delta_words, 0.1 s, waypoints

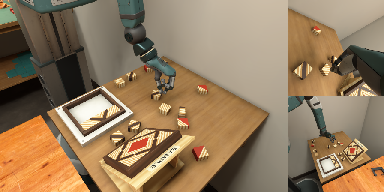R 75 486 572, -3 98 -21, 94 -4 -33, 0, tips 15 39 124, 17 52 126, 7 44 71. Base. Camera 575, 0 67 75, 100 0 0

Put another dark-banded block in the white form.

R right 27 down 5 near 18 tipnear 7 ccw 3 tipright 4 open 24t500479500i498523500m500500502 B500500500
